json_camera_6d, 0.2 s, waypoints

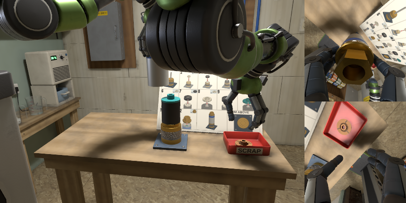R 275 57 626, 5 96 29, 51 22 -83, 59, tips 0 -39 145, 12 38 146, -12 38 146. L 19 -176 721, 4 96 29, 87 -18 47, 69, tips 0 43 145, 12 -44 147, -12 -43 147. Base. Camera 1177, -4 -96 -29
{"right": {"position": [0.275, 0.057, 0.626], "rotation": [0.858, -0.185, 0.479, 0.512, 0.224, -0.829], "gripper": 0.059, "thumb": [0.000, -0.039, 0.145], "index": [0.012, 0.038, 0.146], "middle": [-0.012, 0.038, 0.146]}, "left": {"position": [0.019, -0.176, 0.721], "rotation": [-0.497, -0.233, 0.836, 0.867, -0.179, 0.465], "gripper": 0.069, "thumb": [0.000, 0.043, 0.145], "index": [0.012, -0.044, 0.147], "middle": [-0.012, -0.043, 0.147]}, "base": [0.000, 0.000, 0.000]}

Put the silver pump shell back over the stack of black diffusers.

{"right": {"position": [0.275, 0.057, 0.626], "rotation": [0.858, -0.186, 0.479, 0.512, 0.224, -0.829], "gripper": 0.060, "thumb": [0.000, -0.039, 0.145], "index": [0.012, 0.037, 0.146], "middle": [-0.012, 0.038, 0.146]}, "left": {"position": [0.057, -0.156, 0.690], "rotation": [-0.474, -0.238, 0.848, 0.880, -0.172, 0.444], "gripper": 0.054, "thumb": [0.000, 0.012, 0.138], "index": [0.012, -0.020, 0.143], "middle": [-0.012, -0.019, 0.143]}, "base": [0.000, 0.000, 0.000]}
